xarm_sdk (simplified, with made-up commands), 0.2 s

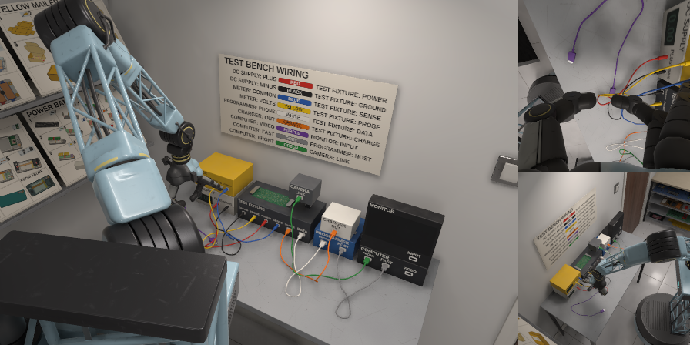R 682 164 165, 6 -3 -100, 82 -57 6, 22, tips 0 -24 157, 30 125 157, 0 22 160, -30 125 157. Base. Camera -403 -237 975, 85 12 -52, 15 -99 2
arm.set_servo_cartesian([681.8, 163.7, 164.7, 176.5, -0.5, 55.2])
arm.set_gripper_position(125)
arm.move_thumb(0.0, -23.9, 157.4)
arm.move_index(30.3, 124.8, 156.9)
arm.move_middle(0.0, 21.8, 160.0)
arm.move_ring(-30.3, 124.7, 157.0)
base.move(0.0, 0.0, 0.0)

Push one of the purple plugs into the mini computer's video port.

arm.set_servo_cartesian([690.1, 105.4, 156.5, 176.5, -0.5, 52.7])
arm.move_thumb(0.0, -23.8, 157.7)
arm.move_index(30.3, 124.9, 156.3)
arm.move_middle(0.0, 21.9, 159.8)
arm.move_ring(-30.3, 124.4, 157.2)
base.move(-0.1, 0.0, 0.0)
